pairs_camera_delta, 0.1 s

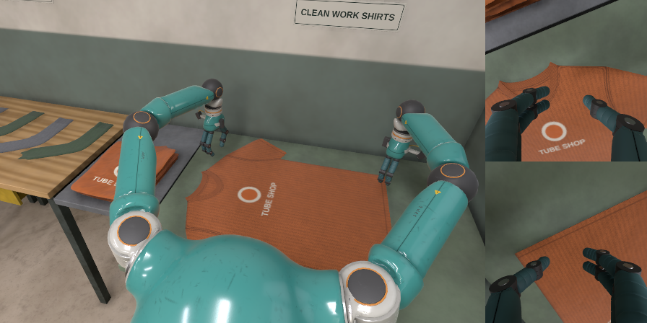R 486 45 1045, 0 80 59, -62 47 -63, 49, tips 0 -34 146, 12 33 147, -12 33 147. L -101 -53 1185, 0 80 60, 62 -47 63, 50, tips 0 34 145, 12 -33 147, -12 -33 147. Base. Camera 787, 0 -80 -60

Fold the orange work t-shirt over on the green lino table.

R: position x=+8 y=+3 z=+16 rotation rx=+0.0 ry=-6.0 rz=-4.5 grip=+1 thumb thumb_x=+0 thumb_y=+0 thumb_z=+0 index index_x=+0 index_y=+0 index_z=+0 middle middle_x=+0 middle_y=+0 middle_z=+0 | L: position x=+3 y=+1 z=+15 rotation rx=+0.5 ry=-6.1 rz=-4.3 grip=+1 thumb thumb_x=+0 thumb_y=+1 thumb_z=+1 index index_x=+0 index_y=+0 index_z=+0 middle middle_x=+0 middle_y=+0 middle_z=+0
